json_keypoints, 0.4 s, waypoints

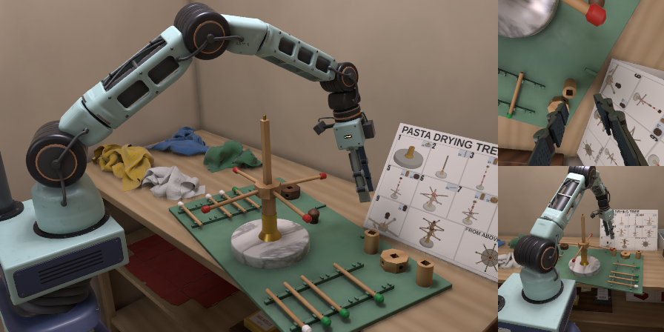R 676 -192 168, 15 -20 -97, 81 58 0, 48. Base. Camera -174 -966 700, 51 77 -38, 82 -57 -5
{"arm": {"points": [658.0, -167.7, 284.3, 648.1, -212.0, 168.1, 703.7, -172.3, 168.3]}, "base": [0.0, 0.0, 0.000]}

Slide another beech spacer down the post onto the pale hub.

{"arm": {"points": [653.5, -171.3, 203.3, 630.0, -218.9, 90.3, 696.6, -203.7, 90.8]}, "base": [-0.1, 0.0, 0.000]}
